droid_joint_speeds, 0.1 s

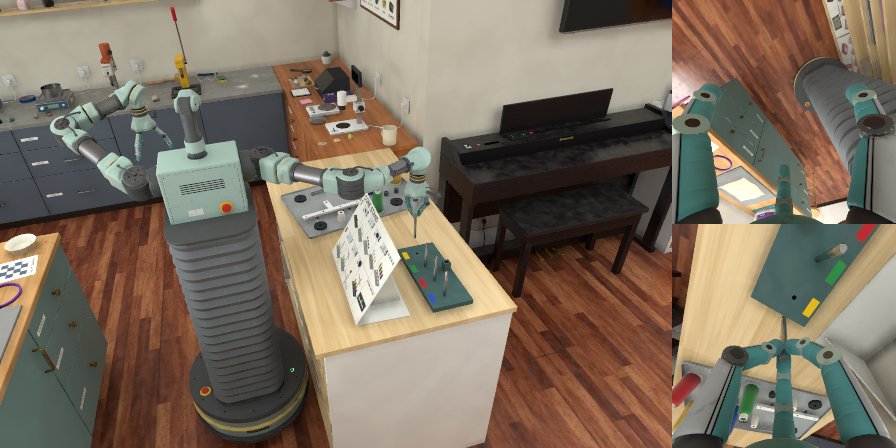R joints 91 138 -88 70 -128 112 -16, -138 -753 185, 1 0 -100, 0 100 0, 3, tips 0 -9 146, 8 5 146, -9 5 146. L joints 117 45 -87 112 -109 128 -65, 404 205 378, 0 0 -100, 0 -100 0, 142, tips 0 82 147, 71 -41 147, -71 -41 147. Torso joints 439. Base. Camera -1569 -120 1232, 80 -18 -57, -25 -97 -5

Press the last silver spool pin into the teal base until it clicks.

[0.25, 0.06, -0.16, -0.09, -0.14, -0.13, -0.08, 0.84, 0.000, 0.000, 0.000, 0.000, 0.000, 0.000, 0.000, 0.000, 0.000, -0.01, 0.00, 0.00, 0.00, 0.00, -0.01, 0.01, 0.00, 0.000, 0.000, 0.000, 0.000, 0.000, 0.000, 0.000, 0.000, 0.000, 0.004, 0.000, 0.000, 0.00]
